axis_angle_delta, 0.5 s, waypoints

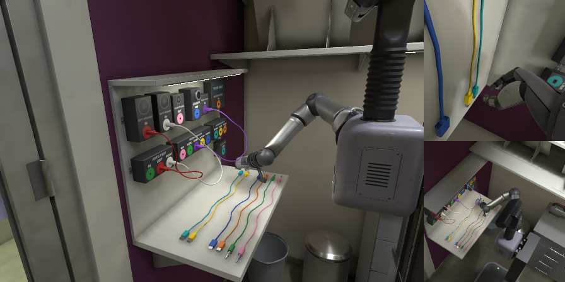R 499 -369 54, 21 -77 -60, 97 23 4, 8, tips 13 25 104, 13 54 105, 6 37 62, -8 34 55. Base. Camera 143 675 534, 42 -86 -30, -90 -43 -4

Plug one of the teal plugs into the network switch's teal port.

position: 3.5 -1.8 0.3; rotation: 0.07 0.32 -0.94 8.1; gripper: 0.8; thumb: 0.0 0.0 0.0; index: 0.0 0.0 0.0; middle: 0.0 0.0 0.0; ring: 0.0 0.0 0.0
base: 0.0 0.0 0.0
